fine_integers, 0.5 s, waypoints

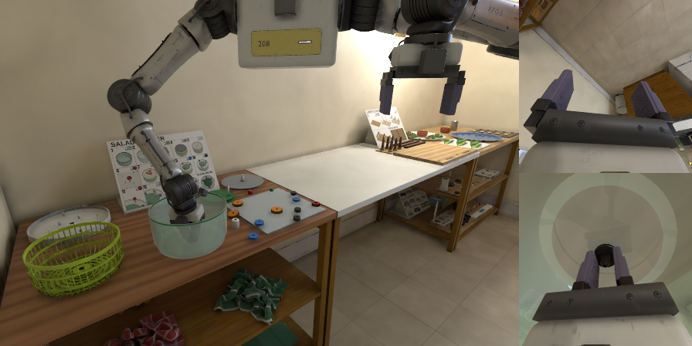R 266 -280 29, -21 0 -98, 1 100 -1, 26. L 445 270 445, 0 0 -100, 0 100 0, 94. Base. Camera 1000 82 498, -93 -17 -32, -18 98 -1
26613,-27987,2936,-174,-29293,67,2558,44491,27027,44546,7,-31414,0,9400,0,0,0

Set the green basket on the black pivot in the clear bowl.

28561,-30330,12118,2076,-29294,248,5442,44490,27007,44517,7,-31413,4,9400,3,4,-4
